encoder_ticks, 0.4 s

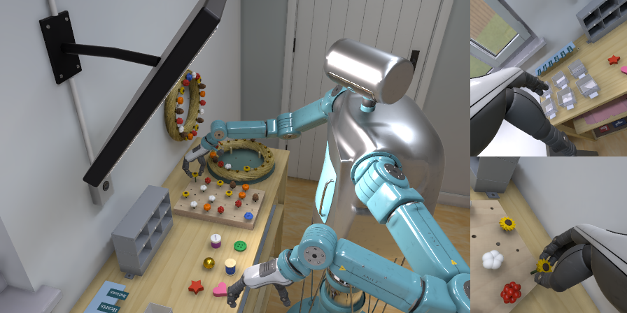R joints 41 31 -28 66 41 -54 0, 605 -327 45, 1 0 -100, 99 16 1, 20, tips 15 29 124, 24 64 125, 6 65 125. L joints -62 65 77 135 76 -69 22, 323 441 273, 0 0 -100, -100 0 0, 96, tips 15 12 123, 21 -106 124, 4 -106 125. Torso joints 383. Base. Camera 333 990 1026, 6 -83 -56, -100 -7 -1
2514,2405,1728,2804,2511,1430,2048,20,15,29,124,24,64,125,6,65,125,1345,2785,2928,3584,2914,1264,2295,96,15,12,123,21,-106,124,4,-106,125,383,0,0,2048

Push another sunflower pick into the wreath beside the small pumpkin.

2507,2486,1782,2935,2488,1308,2172,6,18,54,115,22,50,121,5,52,120,1345,2785,2928,3585,2914,1263,2296,96,15,12,123,21,-106,124,4,-106,125,383,0,0,2048
